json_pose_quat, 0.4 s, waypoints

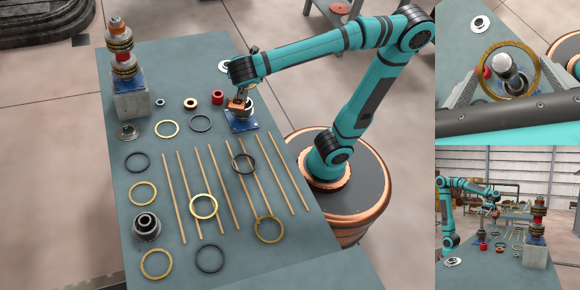R 448 -182 239, -36 -62 -70, -86 50 0, 99. Camera 890 746 1111, -22 -58 -79, -95 30 4
{"arm": {"position": [0.448, -0.182, 0.239], "rotation": [0.337, 0.459, -0.799, 0.194], "gripper": 0.099}}

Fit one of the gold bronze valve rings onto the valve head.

{"arm": {"position": [0.448, -0.181, 0.128], "rotation": [0.332, 0.460, -0.800, 0.193], "gripper": 0.085}}
